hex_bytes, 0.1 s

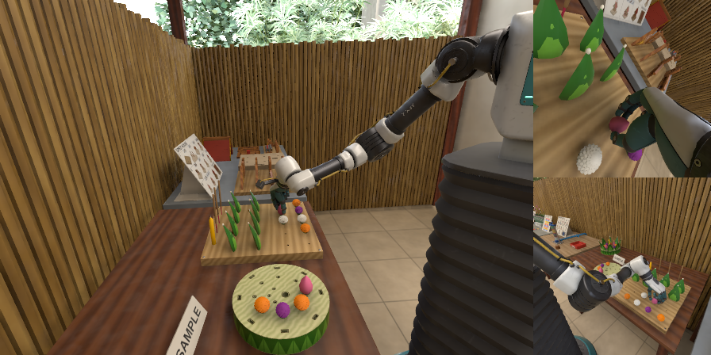R 37 462 937, 16 98 6, -38 0 92, 28, tips 15 24 125, 24 66 126, 7 67 126, -10 40 66, -21 39 60. Base. Camera 493, -1 33 94, 100 4 0

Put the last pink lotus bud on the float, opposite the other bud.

800800800800800800E318068267F47FA7F37F97FA7ED7FA8008007F38068007F3800800800
